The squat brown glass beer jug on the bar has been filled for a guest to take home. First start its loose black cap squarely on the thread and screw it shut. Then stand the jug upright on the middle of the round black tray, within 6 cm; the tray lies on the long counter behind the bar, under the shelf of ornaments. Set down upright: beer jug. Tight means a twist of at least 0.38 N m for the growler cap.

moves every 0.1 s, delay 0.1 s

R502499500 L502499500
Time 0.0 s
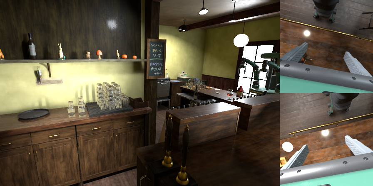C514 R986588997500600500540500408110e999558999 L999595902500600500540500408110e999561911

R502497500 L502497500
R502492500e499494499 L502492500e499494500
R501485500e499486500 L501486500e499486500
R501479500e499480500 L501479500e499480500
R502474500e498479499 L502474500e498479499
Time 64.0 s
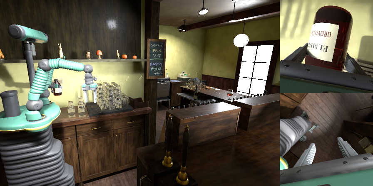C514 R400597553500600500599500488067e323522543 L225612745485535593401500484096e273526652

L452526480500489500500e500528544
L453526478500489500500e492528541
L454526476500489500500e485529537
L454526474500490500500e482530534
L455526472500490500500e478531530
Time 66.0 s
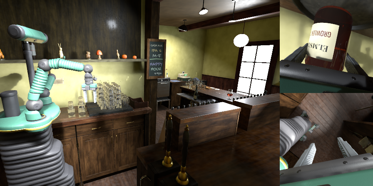C514 R400597553500600500599500488067e323522543 L169651714446535577418500442096e247566688

L503496497501500501500
hold
hold
L501496497500500500500
hold
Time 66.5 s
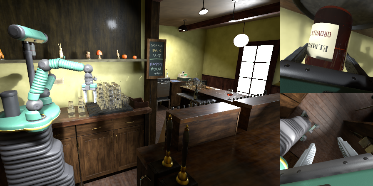C514 R400597553500600500599500488067e323522543 L170651713446535577418500442096e247566688

L500496498
L497499500
L492503503
L486508506
L481512509
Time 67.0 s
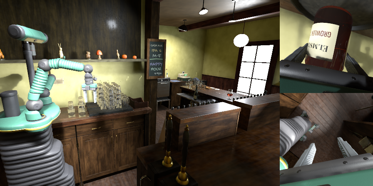C514 R400597553500600500599500488067e323522543 L168653715446535577418500442096e246567689

L478515511
L479517510
L486518506
L493517502
L498512499
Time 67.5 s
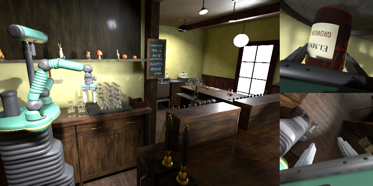C514 R400597553500600500599500488067e323522543 L158664721446535577418500442096e239578690

L500507497
L501503497
L501502496
hold
L501499497
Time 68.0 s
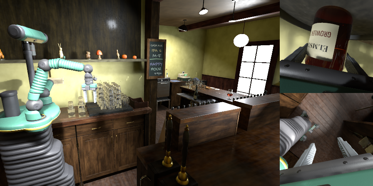C514 R400597553500600500599500488067e323522543 L157668722446535577418500442096e237583691

hold
hold
L500500499500500500514
hold
hold
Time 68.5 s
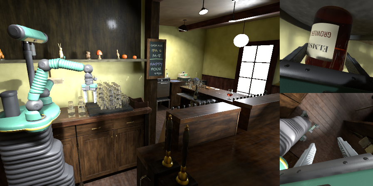C514 R400597553500600500599500488067e323522543 L158669721446535576418500442107e237583691

hold
L501498497
L504496492
L509493486
L516490477
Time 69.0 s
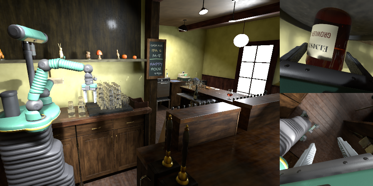C514 R400597553500600500599500488067e323522543 L159668719446535576418500442110e237583691

L521487470
L523483466
L523479466
L522476467
L520477471
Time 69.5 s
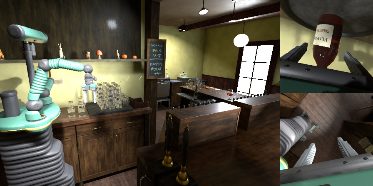C514 R400597553500600500599500488067e323522543 L170660704446535576419499442110e240578690

L515482478
L509488486
L504494493
hold
L499498499
